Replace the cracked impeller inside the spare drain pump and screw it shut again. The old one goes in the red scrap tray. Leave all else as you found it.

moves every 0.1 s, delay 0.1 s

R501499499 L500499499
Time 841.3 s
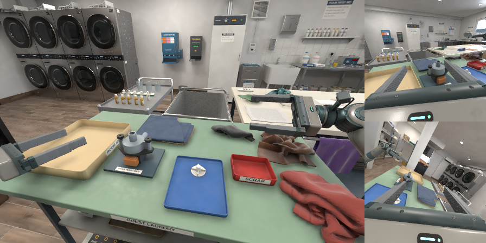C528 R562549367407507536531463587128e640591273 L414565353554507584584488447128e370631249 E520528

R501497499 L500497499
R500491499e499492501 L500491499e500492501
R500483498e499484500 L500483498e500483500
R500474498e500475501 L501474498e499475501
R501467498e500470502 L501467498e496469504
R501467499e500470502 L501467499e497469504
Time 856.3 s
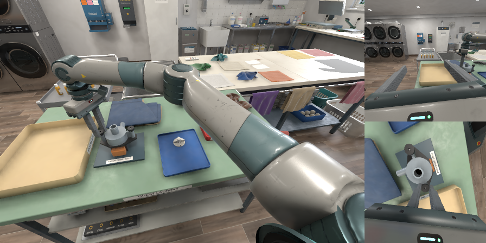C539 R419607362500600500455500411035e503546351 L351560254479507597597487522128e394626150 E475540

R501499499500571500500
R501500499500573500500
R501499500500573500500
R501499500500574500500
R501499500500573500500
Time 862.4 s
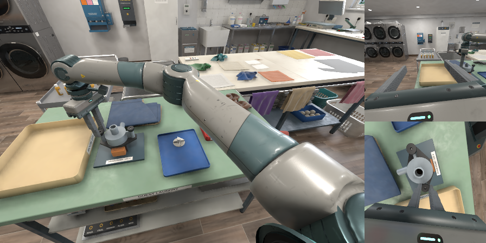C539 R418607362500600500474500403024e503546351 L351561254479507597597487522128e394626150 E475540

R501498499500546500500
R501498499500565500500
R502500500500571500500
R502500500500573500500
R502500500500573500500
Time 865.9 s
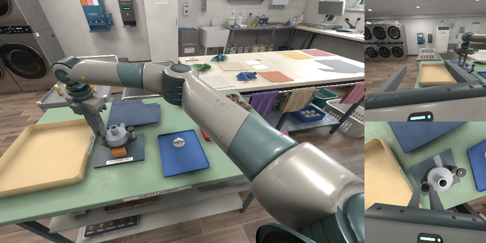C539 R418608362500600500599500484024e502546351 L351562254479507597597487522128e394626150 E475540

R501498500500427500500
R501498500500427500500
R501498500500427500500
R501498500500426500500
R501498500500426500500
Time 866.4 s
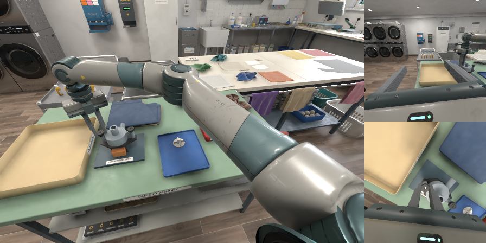C539 R419608362500600500564500577024e503546351 L351562254479507597597487522128e394626150 E475540

R500498500500426500500
R500498500500426500500
R500498500500427500500
R500498499500427501500
R500498499500427501500
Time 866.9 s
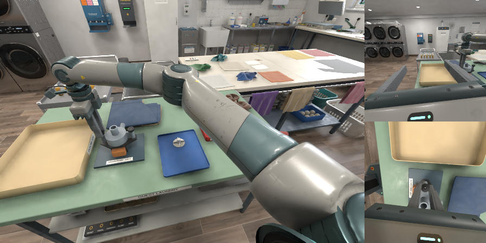C539 R419608362500600500466500594024e503546351 L351562254479507597597487522128e394626150 E475540

R500498499500426500500
R500498499500426500500
R500498499499426500500
R501498499499426500500
R501498499499426500500
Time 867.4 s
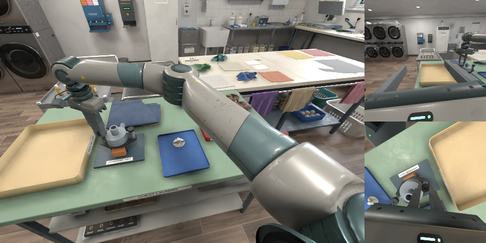C539 R418608363500600501402500518024e503546351 L351562254479507597597487522128e395627150 E475540

R501498499499426500500
R501498499500427500500
R501498499500427500500
R501498499500427500500
R501498499500430500500
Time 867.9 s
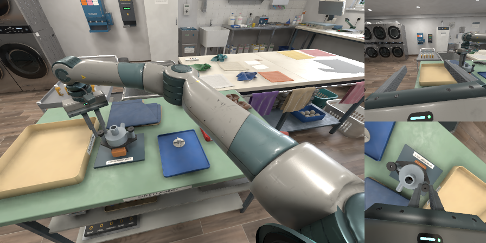C539 R418608362500600500434500425024e503546351 L351562254479507597597487522128e395626150 E475540

R501498499500449500500
hold
R501498499500489500500
hold
hold
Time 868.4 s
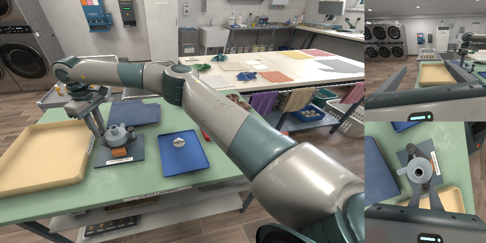C539 R418608362500600500473500404024e503546351 L351562254479507597597487522128e395626150 E475540

hold
R501498499500523500511
R502498499500546500500
R502498499500564500500
R502499500500571500500
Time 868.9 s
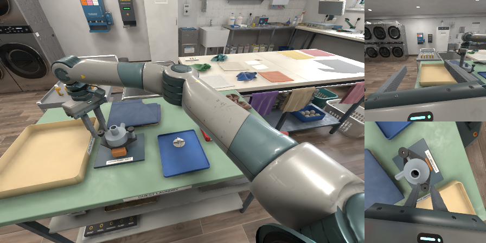C539 R418607362500600500439499421035e503546351 L351562254479507597597487522128e395627150 E475540

R502499500500573500500
R502499500500574500500
R502499499500573500500
R501499499500573500500
R501499499500573500500
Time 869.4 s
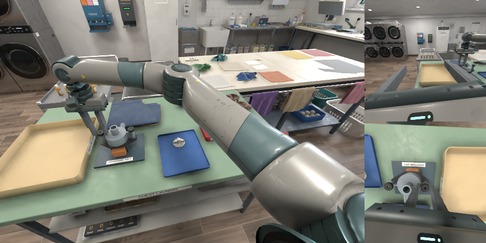C539 R418607362500600500401500512035e503546351 L351562254479507597597487522128e395626150 E475540

R501499499500574500500
R502499500500574500500
R502499500500574500500
R502499500500573500500
R501499499500573500500
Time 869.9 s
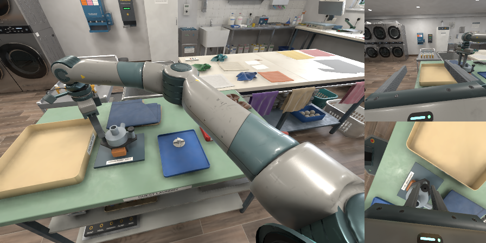C539 R418607363500600500460500592035e503545351 L351562254479507597597487522128e395626150 E475540

R501499499500573500500
R501499499500574500500
R502499499500574500500
R502499499500574500500
R502499500501573500500
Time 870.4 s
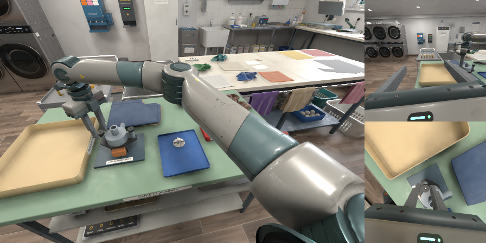C539 R418607362500600500559500581035e503545350 L351562254479507597597487522128e395626150 E475540

R502499500501573500500
R501499500501573500500
R501499499500574500500
R501499499500574500500
R502499499500574500500
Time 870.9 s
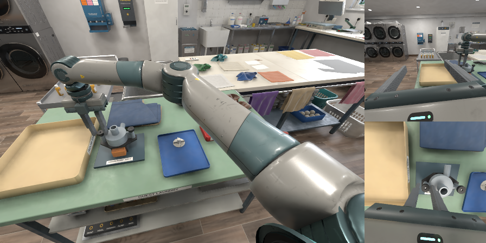C539 R418607362500600500600500490035e503544350 L351562254479507597597487522128e395626150 E475540

R502499499500573500500
R502499499500573500500
R501499500500573500500
R501498500500566500465e499504499
R501498500500528500500
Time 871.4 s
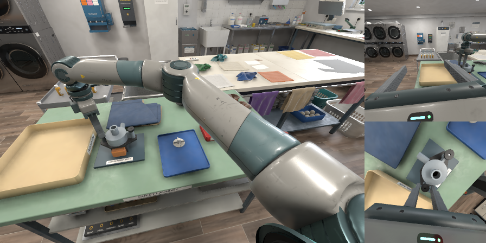C539 R418607363500600500544500410033e503544350 L351562254479507597597487522128e395627150 E475540

R501499499500483500500
R502499499500449500500
R502499500500433500500
R501499500500428501500
R501499500500427501500
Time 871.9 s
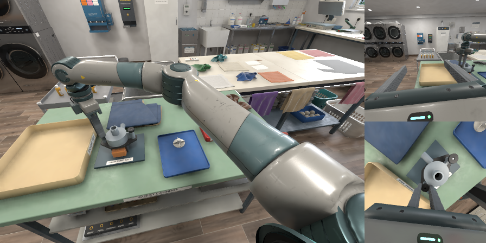C539 R418608362501600500584499446025e503545351 L351562254479507597597487522128e395627151 E475540

R501499500500427501500
R501499500500426501500
R501499500500426501500
R501499500500426501500
R501499500500427501500
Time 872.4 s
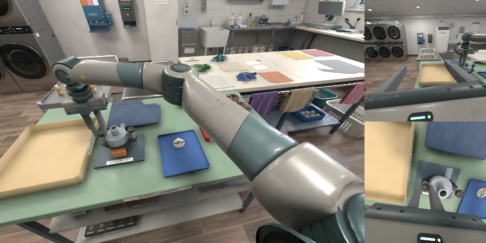C539 R418608362500600500589500545025e503546351 L351562254479507597597487522128e395627151 E475540

R501499500500427501500
R501499500500426501500
R500499500500426501500
R500499500500426501500
R500499499500427500500
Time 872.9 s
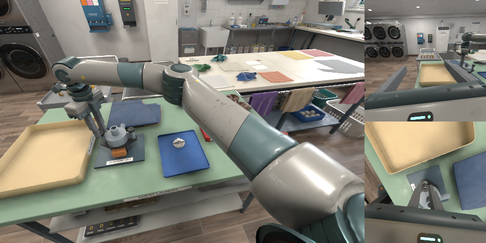C539 R418608363500600500507500600024e503546351 L351562254479507597597487522128e395627150 E475540

R501499499500427500500
R501499499500426500500
R501499499500426500500
R501499499500426500500
R501498499500427500500
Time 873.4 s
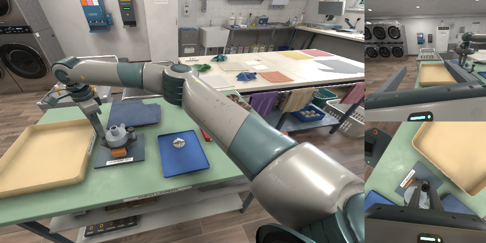C539 R418608362500600500417500556024e503546351 L351562254479507597597487522128e395627150 E475540

R501498499500427500500
R501498499500426500500
R501498499500426500500
R501498499499426500500
R501498499499427500500
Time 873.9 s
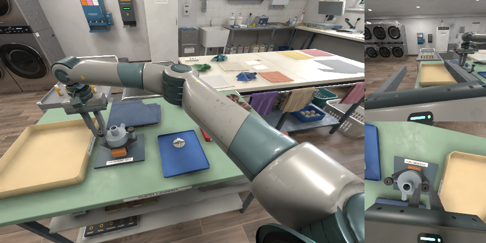C539 R418608362500600500410500457024e503546351 L351562254479507597597487522128e395627150 E475540

R501498499500427500500
R501498499500430500500
R501498499500449500500
hold
R501498499500489500500
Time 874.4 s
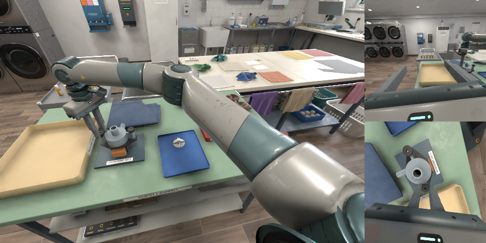C539 R418608362500600500471500404024e503546350 L351562254479507597597487522128e395627150 E475540

hold
hold
hold
R501499499500523500511
R501499499500546500500
